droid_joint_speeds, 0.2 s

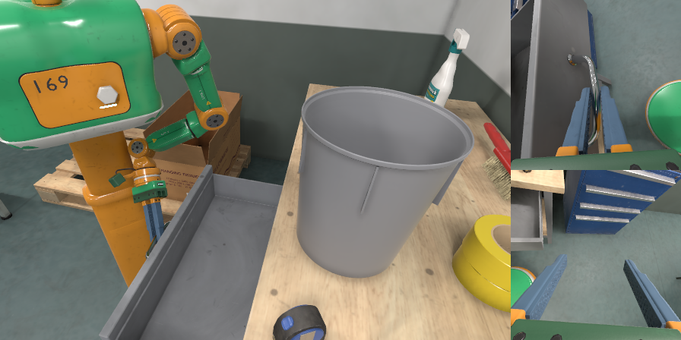R joints 81 127 -35 140 -55 73 -14, 269 -270 1201, 65 15 -75, 52 -81 29, 80. L joints -14 27 -100 92 -67 -79 -116, 123 51 795, 72 -16 -68, -62 -60 -51, 13. Torso joints 881. Camera 634 4 1372, -67 42 -61, 52 85 2

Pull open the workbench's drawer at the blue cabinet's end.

[-0.02, -0.02, 0.01, 0.00, -0.01, -0.01, 0.01, 0.00, 0.01, 0.03, 0.00, 0.01, -0.01, 0.02, 0.02, 0.68, 0.000]
